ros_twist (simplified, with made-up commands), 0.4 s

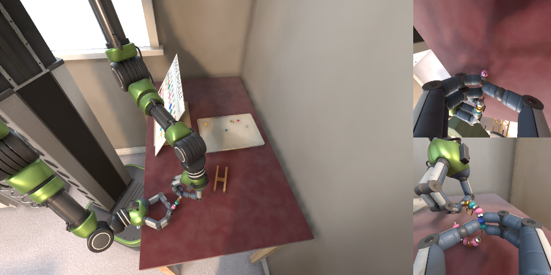R 448 -122 51, 91 41 -2, 41 -91 4, 5, tips 0 -12 129, 12 10 130, -12 11 130. L 454 -57 52, -38 -21 -90, 93 -10 -37, 0, tips 0 9 129, 12 -10 131, -12 -5 130. Base. Camera 625 -303 732, -20 61 -77, 94 35 2

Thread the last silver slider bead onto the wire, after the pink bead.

right_twist: {linear: {x: 0.000, y: 0.000, z: 0.000}, angular: {x: 0.00, y: 0.00, z: 0.00}}
right_gripper: {position: 0.000}
right_thumb: {thumb_x: 0.000, thumb_y: 0.000, thumb_z: 0.000}
right_index: {index_x: 0.000, index_y: 0.002, index_z: 0.003}
right_middle: {middle_x: 0.000, middle_y: 0.000, middle_z: 0.000}
left_twist: {linear: {x: 0.000, y: 0.000, z: 0.000}, angular: {x: 0.00, y: 0.00, z: 0.00}}
left_gripper: {position: 0.000}
left_thumb: {thumb_x: 0.000, thumb_y: 0.000, thumb_z: 0.000}
left_index: {index_x: 0.000, index_y: 0.000, index_z: 0.000}
left_middle: {middle_x: 0.000, middle_y: 0.000, middle_z: 0.000}
cmd_vel: {linear: {x: 0.000, y: 0.000}, angular: {z: 0.000}}
